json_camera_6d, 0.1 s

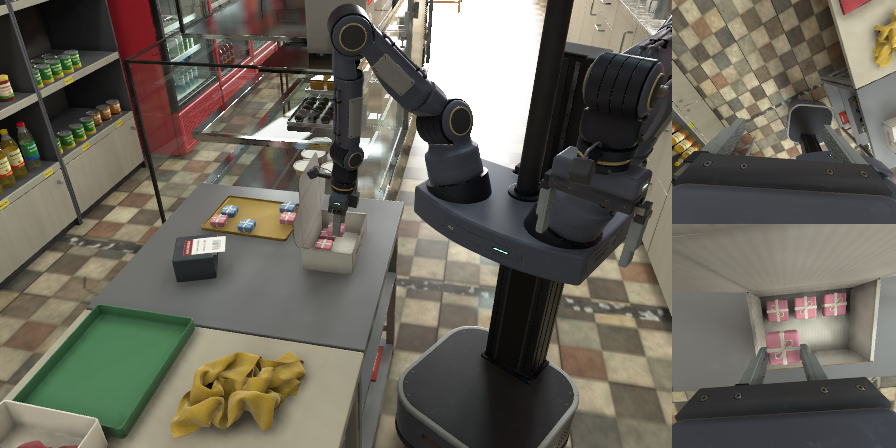R 7 5 1531, -9 82 56, 24 -53 81, 46. L 348 21 781, 3 84 54, -70 -37 61, 110. Base. Camera 1661, -3 -84 -54
{"right": {"position": [0.007, 0.005, 1.531], "rotation": [-0.966, -0.209, 0.151, 0.241, -0.531, 0.812], "gripper": 0.046}, "left": {"position": [0.348, 0.021, 0.781], "rotation": [-0.715, 0.399, -0.574, -0.699, -0.372, 0.611], "gripper": 0.110}, "base": [0.000, 0.000, 0.000]}

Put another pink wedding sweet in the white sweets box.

{"right": {"position": [0.008, 0.017, 1.539], "rotation": [-0.966, -0.208, 0.150, 0.241, -0.531, 0.812], "gripper": 0.043}, "left": {"position": [0.348, 0.021, 0.781], "rotation": [-0.715, 0.398, -0.575, -0.699, -0.372, 0.611], "gripper": 0.110}, "base": [0.000, 0.000, 0.000]}
